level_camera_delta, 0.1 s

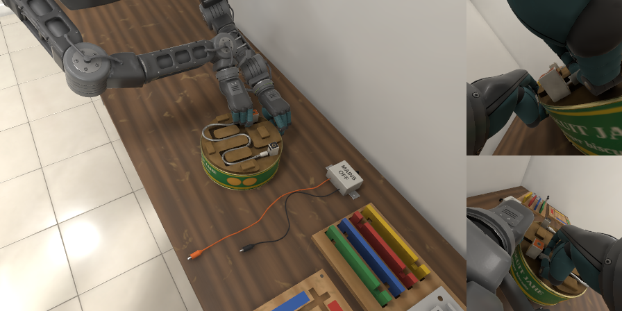R 50 754 700, 10 98 -16, 36 -18 -91, 0, tips 16 37 106, 19 57 107, 7 45 63, -10 43 55. L 157 782 679, 26 83 -50, -39 56 73, 0, tips 17 -42 105, 19 -51 108, 7 -45 63, -10 -43 56. Base. Camera 826, 2 79 61, 100 -3 0

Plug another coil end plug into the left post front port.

R501501503500499500500t504513495i504484488m500500500r500500500 L493502498500500500501t503486490i503516489m500500500r500500500 B500500500
